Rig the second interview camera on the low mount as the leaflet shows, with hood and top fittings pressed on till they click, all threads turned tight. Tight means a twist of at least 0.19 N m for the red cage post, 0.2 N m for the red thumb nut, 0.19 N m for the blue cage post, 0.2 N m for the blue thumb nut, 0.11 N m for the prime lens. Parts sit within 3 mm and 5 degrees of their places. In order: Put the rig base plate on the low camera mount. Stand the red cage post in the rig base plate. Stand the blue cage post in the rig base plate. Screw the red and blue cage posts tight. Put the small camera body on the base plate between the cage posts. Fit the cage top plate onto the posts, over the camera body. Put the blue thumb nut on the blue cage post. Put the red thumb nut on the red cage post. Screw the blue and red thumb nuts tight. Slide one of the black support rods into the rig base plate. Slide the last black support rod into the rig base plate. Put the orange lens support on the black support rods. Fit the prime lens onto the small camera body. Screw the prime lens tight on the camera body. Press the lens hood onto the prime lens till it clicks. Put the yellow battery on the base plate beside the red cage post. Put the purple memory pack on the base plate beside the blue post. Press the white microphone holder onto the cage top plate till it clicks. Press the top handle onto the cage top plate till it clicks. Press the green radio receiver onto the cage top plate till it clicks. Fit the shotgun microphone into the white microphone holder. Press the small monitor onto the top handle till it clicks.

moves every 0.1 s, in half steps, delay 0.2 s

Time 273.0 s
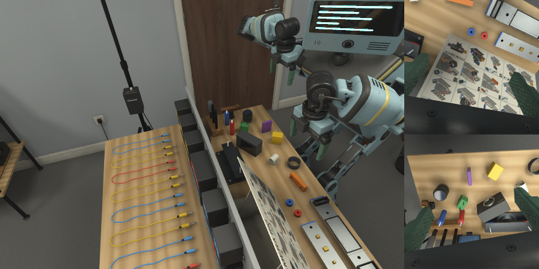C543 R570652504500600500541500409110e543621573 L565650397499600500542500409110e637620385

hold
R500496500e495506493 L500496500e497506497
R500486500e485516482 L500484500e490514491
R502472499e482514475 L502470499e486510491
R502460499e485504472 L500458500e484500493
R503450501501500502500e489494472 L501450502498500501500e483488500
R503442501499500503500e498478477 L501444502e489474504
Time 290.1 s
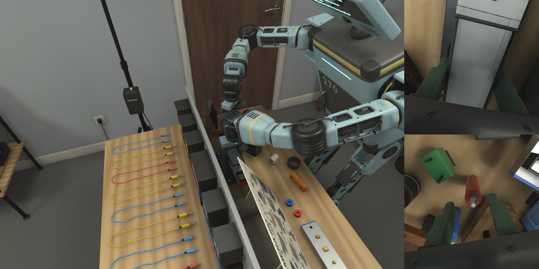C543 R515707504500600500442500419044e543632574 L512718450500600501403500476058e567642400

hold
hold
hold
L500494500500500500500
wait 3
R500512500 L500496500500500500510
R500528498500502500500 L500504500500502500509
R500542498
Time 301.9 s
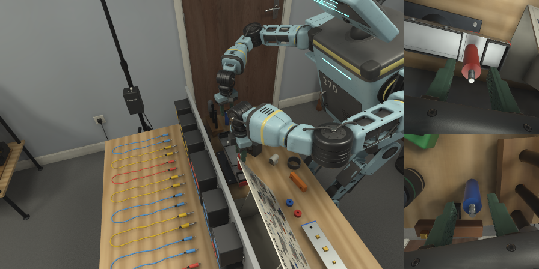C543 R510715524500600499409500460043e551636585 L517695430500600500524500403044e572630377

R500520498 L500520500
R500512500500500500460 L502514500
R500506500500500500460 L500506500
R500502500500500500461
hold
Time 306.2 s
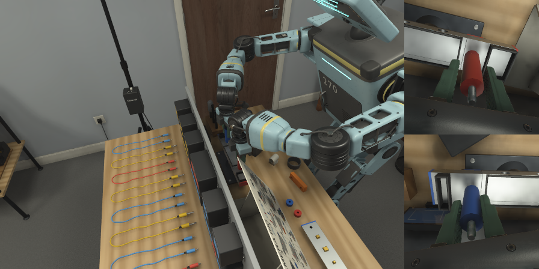C543 R508701470500600500547500412024e534632542 L517701430500600500524500403034e572632377

hold
hold
R500502500500544500505 L500500500500526500487
R500502500500590500500 L500500500500552500500
R500502500500610500500 L500500500500564500500
R500502500500610500500 L500500500500564500500
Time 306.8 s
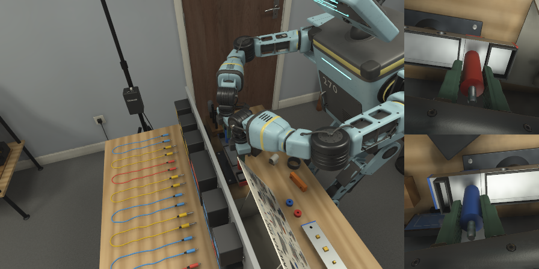C543 R508701470500600500517500402024e534633542 L517701429500600500506500400024e572632377

R500502500500610502500 L500500500500564500500e500494498
R500502500500612502500 L500500500500564500495
R500502500500612500500 L500500500500562500500
R500502500500610500500e500500500 L500500500500562500500
R500502500500610502500 L500500500500564500500
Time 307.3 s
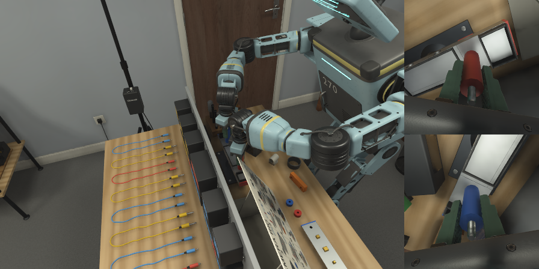C543 R508701470500600500425500434024e534635542 L517701430499600500449499414024e572632377

R500502500500610502500 L500500500500564500500
R500502500500610500500 L500500500500564500500e500494500
R500502500500610500500 L500500500500562500500
R500502500500610502500 L500500500500562500500
R500502500500610502500 L500500500500564500500
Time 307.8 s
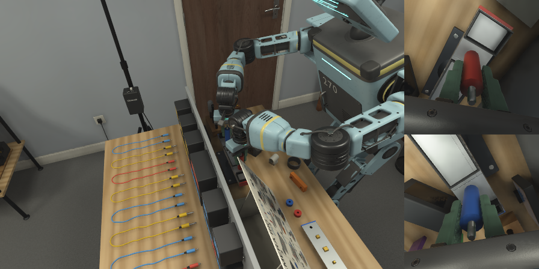C543 R508701470500600500405500531024e534636542 L517701430499600500409499458024e572632377

R500502500500610502500 L500500500500564500500
R500504500500598500510 L500500500500550500510
R500504500500546500509 L500500500500488500509e500494500
R500502500501488502500 L500500500500422500500
R498498500500460502500 L500500500500390500500
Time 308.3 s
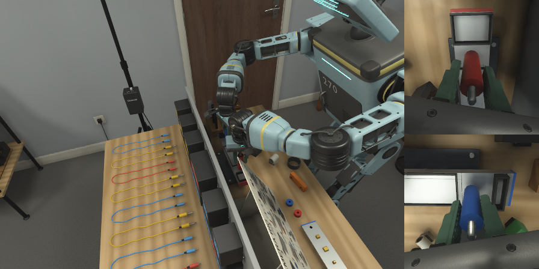C543 R508701470501600500458501591033e535638543 L517701429499600500400499493033e572632377

R500498500500454500500 L500502500500384500500e500500500
R500500500500454500500 L500500500500384500500
R500500498500454500500e499490498 L500498502500384500500
R500500500500456500500 L500500500500384500500
R500498500500456500500 L500500500500384500500e500500498
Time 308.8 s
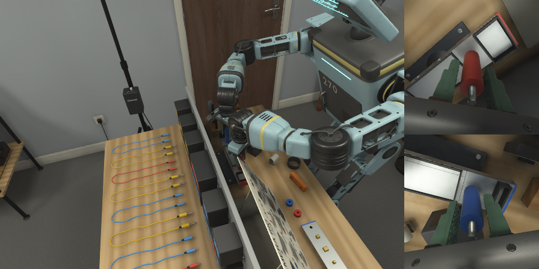C543 R508701470500600500426500567033e534636542 L517701430499600500457499410033e572632377

R500500500500456500500 L500502500500384500500
R500500500500454500500 L500500500500384500500
R500498500500454500500 L500498500502384500500e502500499
R500500500500456498500 L500500498500384500500
R500500500500456500500 L500500500500384500500
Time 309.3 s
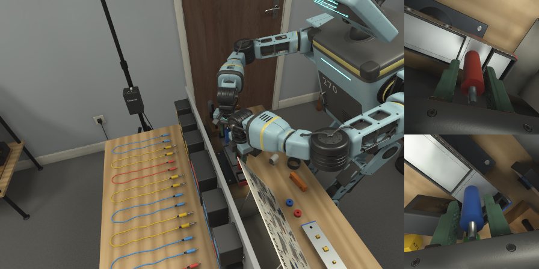C543 R508701470500600500405500530033e534636543 L517701430499600500560500420033e572633377

R501502502500458500500 L502504500500392500500e500504500
R500498502500474500500 L498500500500432500500
L498498500500476500500
L500500500500496500500
hold
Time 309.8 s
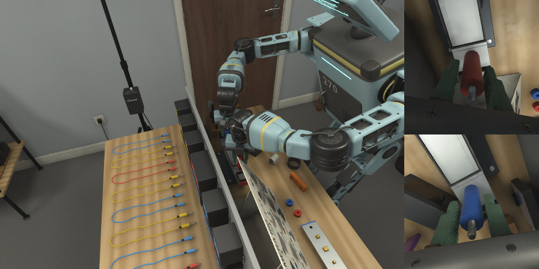C543 R508701470500600500400500502033e534635543 L517701430500600500598500481033e572633377

L500500500
R500500500500508500488 L500500500500508500488
R500500500500548500500 L500500500500548500500
R500500500500592500500 L500500500500592500500
R500500498500614500500 L500500500500612500500e498494500
R500500500500618500500 L500500500500616500500
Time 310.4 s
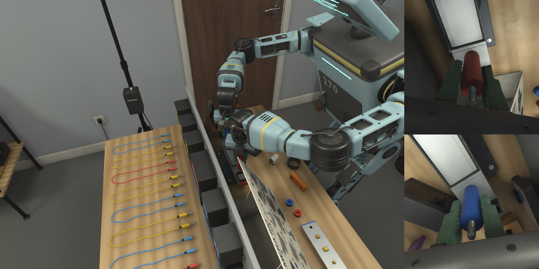C543 R508701470500600500404500527025e534636543 L517701430499600500591500458024e572634377

R500500500500618500495 L500500500500616500495
R500500500500620500500e500500500 L500500500500616500500e500496500
R500500500500620502500 L500500500500616500500
R500500500500618502500 L500500500500616500500e500494500
R500500500500618500500 L500500500500618500500
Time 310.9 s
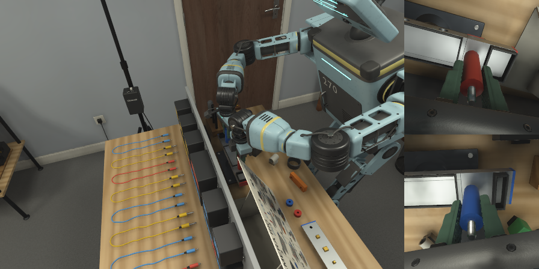C543 R508701470500600500480500598024e534637543 L517701430499600500506500400024e572632377

R500500500500618500500 L500500500500618500500
R500500500500618500500 L500500500500616500500e500496500
R500500500500618500500 L500500500500616500500
R500500500500618500500 L500500500500616500500
R500500500500602500510 L500500500500600500510e500496500
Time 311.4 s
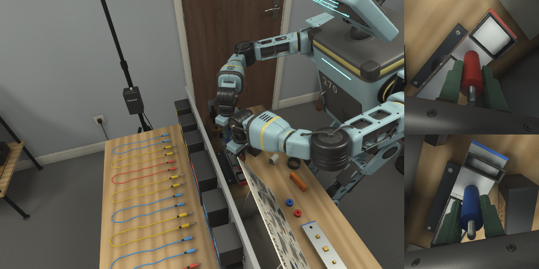C543 R508701470500600499578500562024e535640543 L517701430499600500414499448024e572632377

R500500500500522500509 L500500500500520500509
R500502500500434500500 L500500500500434500500
R500502500502390500500 L500502500500392500500e500502500
R500500500500382500500 L500500500500384500500
R500498500500380500500 L500500500500384500500
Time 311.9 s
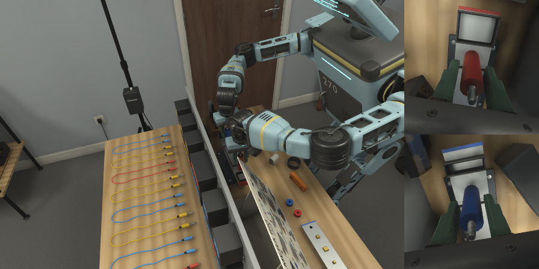C543 R507701470500600500588500547033e535640543 L517701430499600500407499464033e572632377

R500500500500382500500e498486500 L500500500500384500500e500500500
R500500500500382500500 L500500500500384500500
R500500500500382500500 L500498500500384500500
R500500500500382500500 L500502500502384500500e500502498
R500498500500382500500 L500500500502384500500
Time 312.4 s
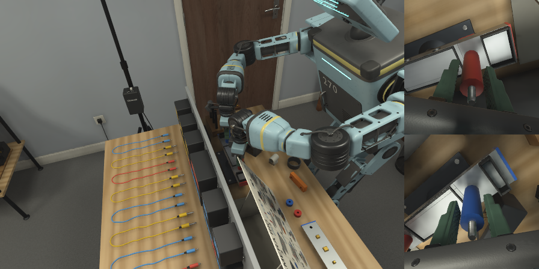C543 R508701470500600500498500600033e534637543 L517701430499600499488499401033e572633377

R500500500500382500500 L500500500500384500500
R500502500500382500500 L500500500500384500500e500502502
R500500500500380500500 L500500500500384500500
R500498500500390500500 L500498500500392500500
R500500500502432499500 L500502500500430500500e500500500
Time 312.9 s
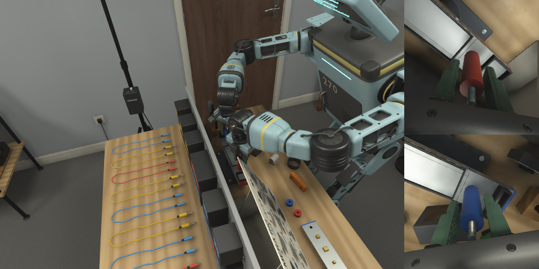C543 R507701470500600499410500543033e534636543 L517701430499600500582501443033e572633377

R500500500502474500500
hold
hold
R500500500498550500488 L502500500500548500488
R500500500498600500500 L500500500500596500500
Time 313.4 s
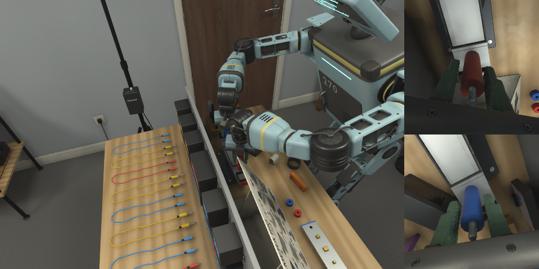C543 R508701470499600500400499502033e534635542 L517701430499600500598501481033e572633377

R500500500500618500500e500502500 L500500500500614500500e498496500
R500500500500618500500 L500500500500616500500
R500500500500618500500 L498500500500618500495
R500500500500618500495 L498500500500616500500e500494502
R500500500500618500500 L498500500500616500500
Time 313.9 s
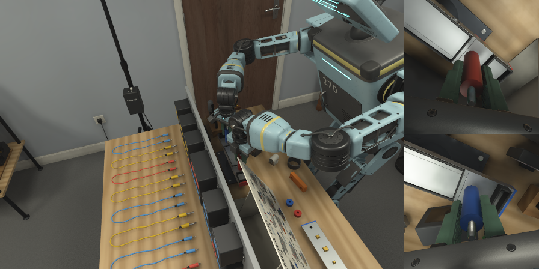C543 R507701470500600500440500580025e534637543 L517701430499600500547500412024e572633377

R500500500500618500500 L498500500500616500500
R500500500500618500500 L498500500500616500500e498496501
R500500500500618500500e500502500 L498500500500616500500
R500500500500618502500 L498500501500616500500
R500500498500618502500 L500500502500616500500
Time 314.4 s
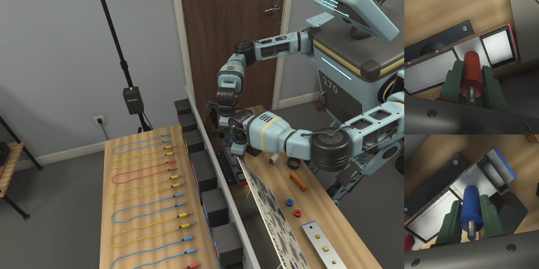C543 R507701470500600500544500590024e535639543 L517701429500600500444500417024e572632377

R500500498500618500500 L500500502500616500500e500496502
R500500498500602500510 L500500502500600500510
R500500498500520500509 L500500502500520500509
R500502500500434500500 L500500502500434500500
R500502502500392500500 L500500500500392500500e500498498
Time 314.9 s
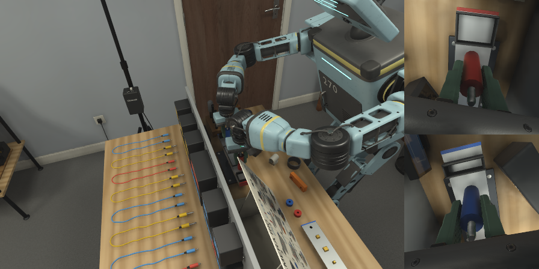C543 R507701470500600500599500517029e535640543 L517701429500600500400500495027e572632377

R500500502500382500500 L500500498500384500500
R500498500500380500500 L500500498500384500500
R500498500500382500500 L500502500500384500500e500502500
R500500500500382500500 L500500500500384500500
R500500500500382500500 L500498502500384500500
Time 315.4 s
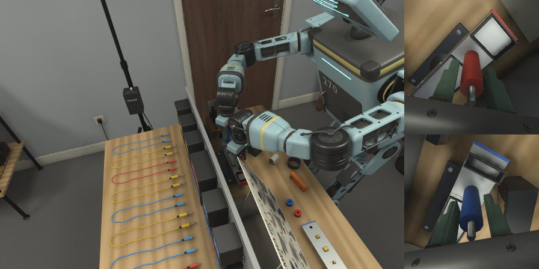C543 R508701470500600500540500591033e535639543 L517701429499600500448500415033e572632377

R500500500500382500500e499486498 L500500500500384500500e500500500
R500500500500382500500 L500500500500384500500
R500500500500382500500 L500500500500384500500
R502502500500382500500 L500502500500384500500e500502500
R500500500500382500500 L500500500500384500500
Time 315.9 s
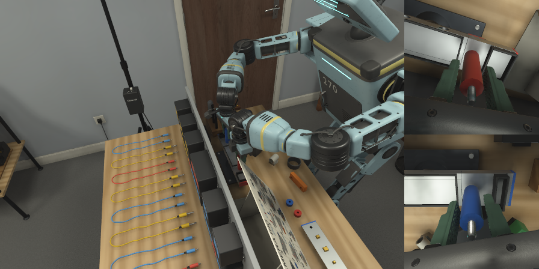C543 R508701470500600500437500577033e534636543 L517701430499600500551500414033e572633377

R500500500500390500500 L500498500500392500500
R500500500500430500500 L500500500500432500500
hold
hold
R498500500500500500500
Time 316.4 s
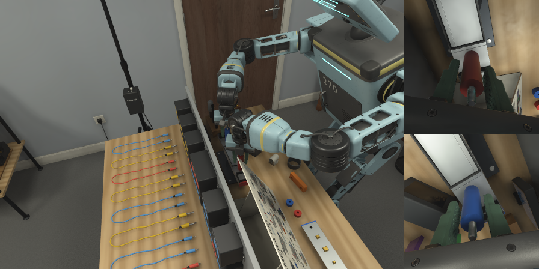C543 R508701470500600499400500503033e534635543 L517701430499600499598501481033e572634377

hold
hold
R500500500500550500488 L500500500500548500488e498492500
R502500500500598500500 L500500500500596500500
R502500500500616500500 L500500500500614500500
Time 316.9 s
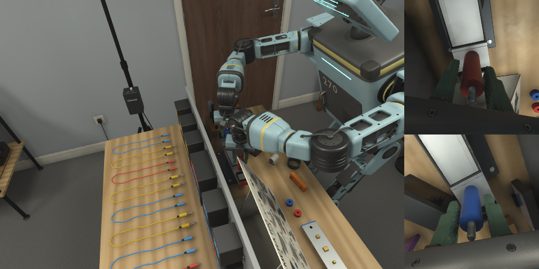C543 R507701470500600499400500506033e534636543 L517701430499600500597501477033e572633377

R500500500500618500500e500500498 L500500500500616500500e500494500
R500500500500618500500 L500500500500616500500
R500500500500618500500 L498500500500616500495
R500500500500618500500 L498500500500616500500e500496500
R500500500500618500500 L498500500500616500500
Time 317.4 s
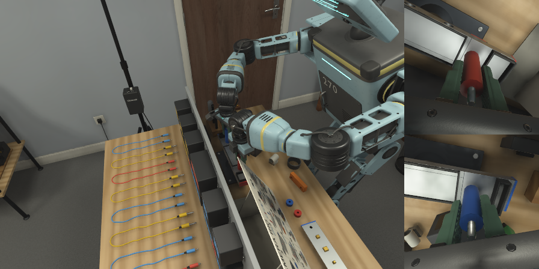C543 R508701470500600500459500591025e534637543 L517701430499600500527500404024e572633377

R500500500500618500495 L498500500500616500500
R500500500500620502500 L498500500500616500500e500496502
R500500500500620502500 L500500502500616500500
R500500500500618500500 L500500502500616500500
R500500500500618500500e500504500 L500500502500616500500e498496501
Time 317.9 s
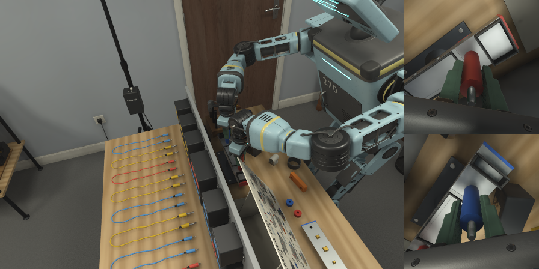C543 R508701470500600500563500578024e535639543 L517701429499600500428500431024e572632377

R500500500500602500510 L500500502500602500510
R500500500500520500509 L500500502500522500509
R500500500500432500500 L500500500500434500500
R500500500500390500500 L500500498500392500500e500498500
R500500500500382500500 L500500498500384500500
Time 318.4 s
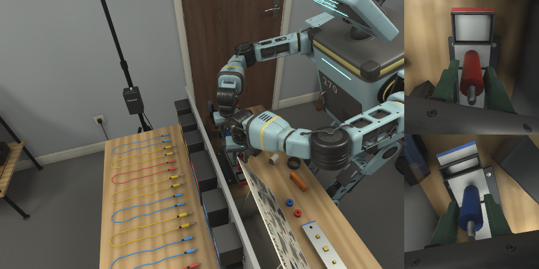C543 R508701470500600500596500528033e535640543 L517701430499600500401499484033e572632377

R500500500500382500500 L500500500500384500500
R500500500500382500500 L500502500500384500500e500502500
R500500500500382500500 L500500500500384500500
R500500500500382500500 L500498502500384500500
R500500500500382500500 L500502500500384500500e500502500
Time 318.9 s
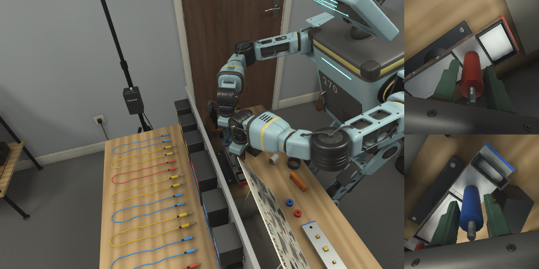C543 R508701470500600500519500598033e535638543 L517701429499600500467499406033e572632377

R500498500500382500500 L500500500500384500500
R500500502500382500500 L500498500500382500500
R500500500500382500500 L500500500500384500500e500500498
R500500500500382500500e498488500 L500500500500384500500
R500500500500390500500 L500500500502392500500
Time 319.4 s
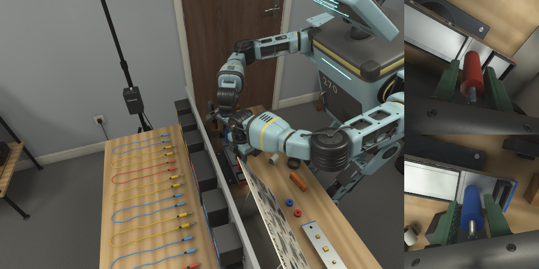C543 R508701470500600500421500562033e534637543 L517701430499600500568500427033e572633377

R498498500500430500500 L500498500502432500500
R500502500 L500502498500474500500
R500500500500496500500
hold
hold
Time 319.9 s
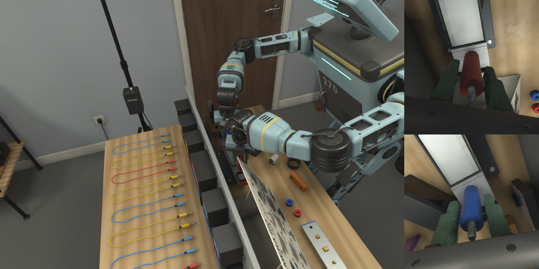C543 R508701470500600500400500503033e534635543 L517701429499600500598501481033e572634377

R500500500500550500488 L500500500500550500488
R500500500500598500500 L500500500500598500500e498494501
R500500500500616500500 L500500500500614500500
R500500500500618500500 L500500500500616500500
R500500500500618500500 L500500500500616500500e500496502
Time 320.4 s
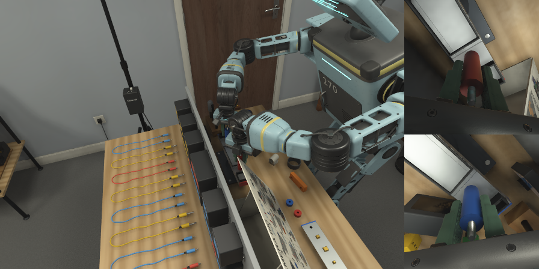C543 R508701470500600500417500556025e534636543 L517701430499600500573501431025e572633377

R500500500500618500495 L500500500500616500495
R500500500500618500500 L500500500500616500500
R500500500500620500500e500502500 L500500500500616500500e498496501
R500500500500618500500 L500500500500616500500
R500500500500618502500 L500500500500616500500
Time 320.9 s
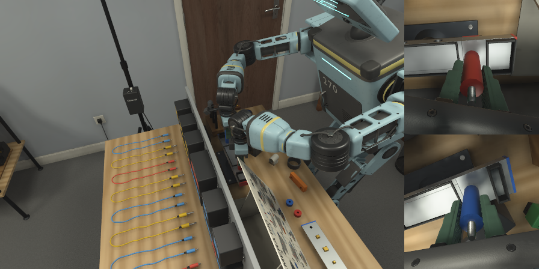C543 R508701470500600500513500599024e535638543 L517701430500600500474500404024e572632377

R500500500500618502500 L500500500500616500500e500496500
R500500500500618500500 L500500500500616500500
R500500500500618500500 L500500500500616500500
R500500500500602502510 L500500500500600500510e500496500
R500500500500522500509 L500500500500520500509
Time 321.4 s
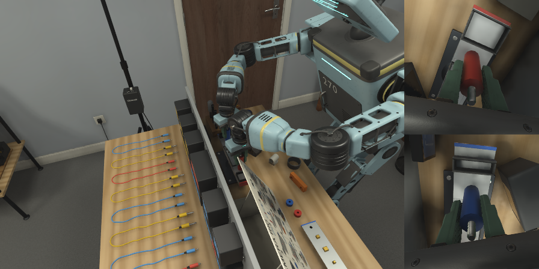C543 R508701470500600500594500534024e535640543 L517701430500600500402500478024e572632377

R500502500500434500500 L500500500500434500500
R500502500500390500500 L500500500500392500500e500500498
R500500500500382500500 L500500500500384500500
R500498500502382500500e497484497 L500500500500384500500
R500498500500382500500 L500500500500384500500
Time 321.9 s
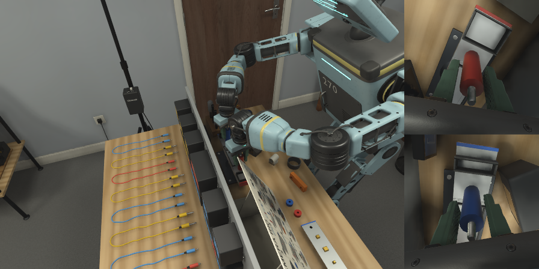C543 R508702470500600499568500573033e535640543 L517701430500600500423499436033e572632377

R500500498500380498500 L500500500500384500500e500500500
R500502500500382500500 L500502500500384500500
R500498500500382500500 L500500500500384500500
R500500502500382500500 L500500500500384500500e500500500
R500500500500382500500 L500500500500384500500
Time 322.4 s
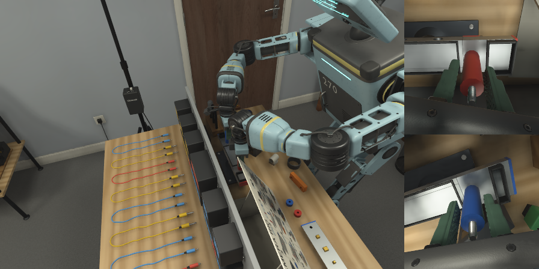C543 R508701470500600500465500594033e534637543 L517702430500600500521500402033e572633377

R500500500500382500500 L500498500500384500500
R500500500500382500500 L500500500500384500500e502502499
R500500500500390500500 L500500500500392500500
R500500500500430500500 L500500500500432500500
hold
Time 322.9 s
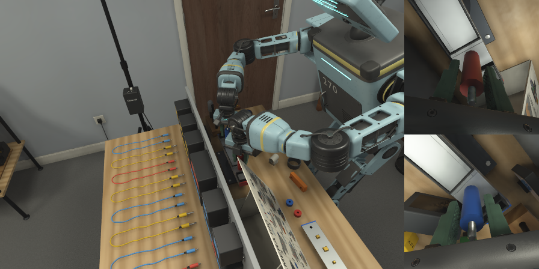C543 R508701470500600499401500514033e534636543 L517701430499600500595501470033e572634377

R500500500500496500500 L500500500500496500500
hold
hold
R500500500500550500488 L500500500500548500488e500494500
R500500500500598500500 L500500500500598500500
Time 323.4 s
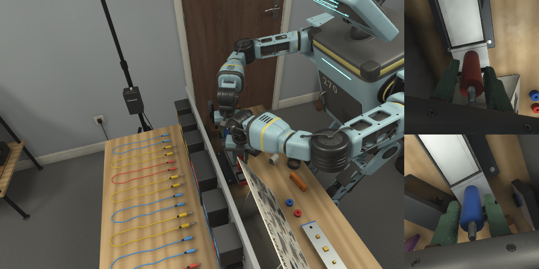C543 R508701470500600499400500502033e534636543 L517702430500600500598500481033e572634377

R500500500500616500500 L500500500500616500500
R500500500500618500500e500500498 L500500500500616500500e500494500
R500500500500620500500 L500500500500616500500
R500500500500618500495 L500500500500616500495
R500500500500618500500 L500500500500616500500e498496500
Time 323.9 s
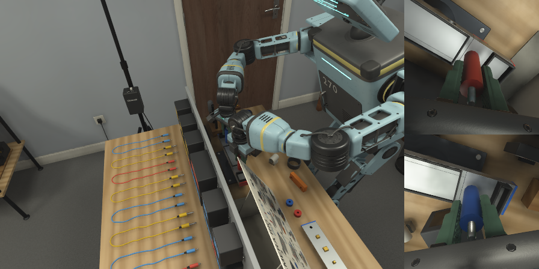C543 R508701470500600500449500586025e534636542 L517702430500600500537500407024e572633377

R500500500500618500500 L500500500500616500500
R500500500500618502500 L500500500500616500500
R500500500500618502500 L500500500500616500500e500496500
R500500500500618500500 L500500500500616500500
R500500500500618500500e500502498 L500500500500616500500
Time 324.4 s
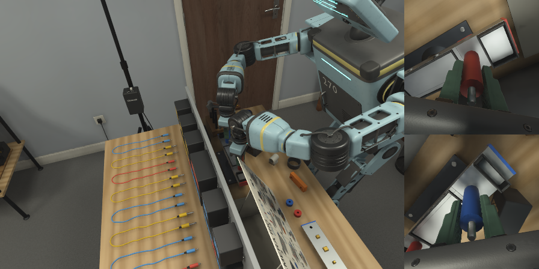C543 R508702470500600500554500584024e535639543 L517702430499600500435499424024e572632377

R500500500500618500500 L500500500500616500500
R500500500500604502510 L500500500500600500510e500494500
R500500500500522500509 L500500500500520500509
R500500500500432500500 L500500500500434500500
R500500500500390500500 L500500500500392500500e500502500
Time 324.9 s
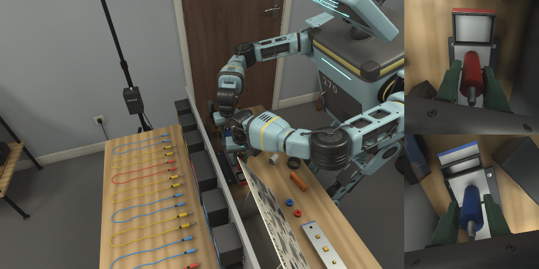C543 R507701470500600500599500514034e535640543 L517702430499600500400499497034e572632377

R500500500500382500500 L500500500500384500500
R500500500500382500500 L500498500500384500500
R500500500500382500500 L500500500500384500500e500500500
R500500500502382500500 L500500500500384500500
R500500500502382500500 L500500500502384500500
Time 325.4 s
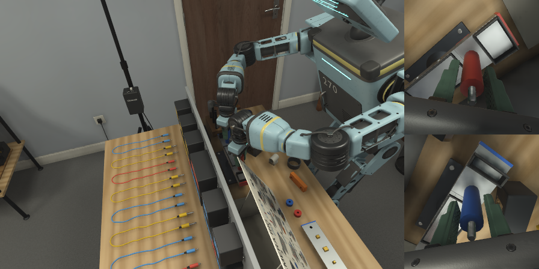C543 R507702470500600499530501595033e535639543 L517702429499600499457499410033e572633377

R500500498500382498500 L500500500502384500500e500500498
R500500500500382498500 L500500500500384500500
R500500500500382500500 L500498502500384500500
R500500502500382500500 L500502500500384500500e500502500
R500500500500382500500 L500500500500384500500
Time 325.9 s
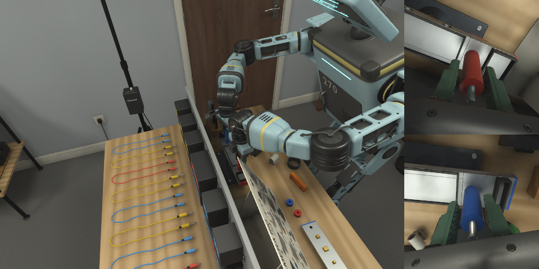C543 R508702470500600500429500570033e534637542 L517702430499600500560500420033e572633377

R500500500500388500500e498488500 L500500500500392500500
R500500500500430498500 L500500500500432500500
L500500500500476500500
R500500500500496500500 L500500500500496500500
hold
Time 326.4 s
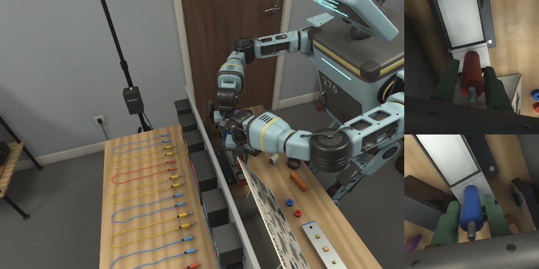C543 R507702470500600500400500503033e534635542 L517702430499600500598501481033e572634377

hold
R500500500500550500488 L500500500500548500488
R500500500500598500500 L500500500500596500500e500494500
R500500500500616500500 L500500500500616500500
R500500500500618502500 L498500500500616500500
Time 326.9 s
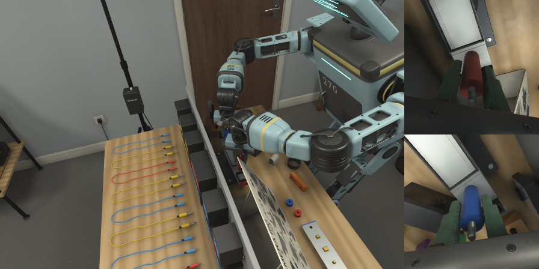C543 R508702470500600500407500537025e534636542 L517702430499600500586500449024e572633377

R500500500500620502500 L498500500500616500500e500496500
R500500500500618500495 L498500500500616500495
R500500500500618500500 L498500500500616500500
R500500500500618502500 L498500500500616500500e500494502
R500500500500618502500 L498500500500616500500
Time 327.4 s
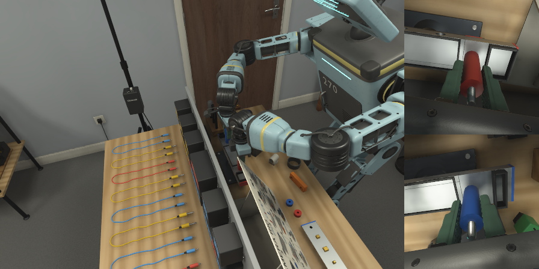C543 R508702470500600500491500600024e535638543 L517702430499600500495500400024e572633377

R500500500500618500500e500502500 L498500501500616500500
R500500500500620500500 L498500501500616500500
R500500500500620500500 L500500502500616500500e498494501
R500500500500618500500 L500500502500618500500
R500500500500602502510 L500500502500602500510
